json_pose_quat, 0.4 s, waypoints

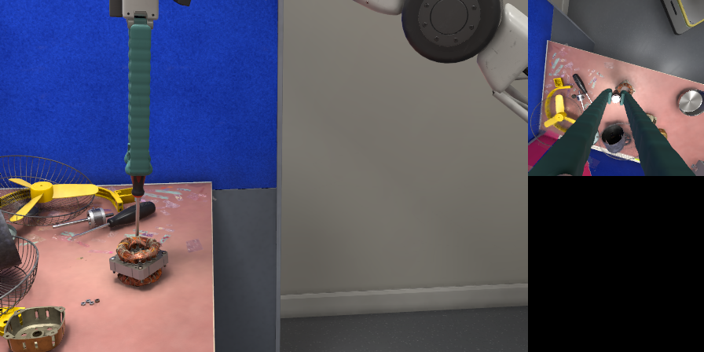R 1118 344 985, 10 2 -99, -80 59 -7, 25. Camera 246 1014 1363, 60 -71 -36, -77 -64 0
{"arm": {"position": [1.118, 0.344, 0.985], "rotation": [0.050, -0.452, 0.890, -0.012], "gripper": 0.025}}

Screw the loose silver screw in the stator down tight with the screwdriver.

{"arm": {"position": [1.119, 0.343, 0.983], "rotation": [0.051, -0.132, 0.990, 0.006], "gripper": 0.001}}
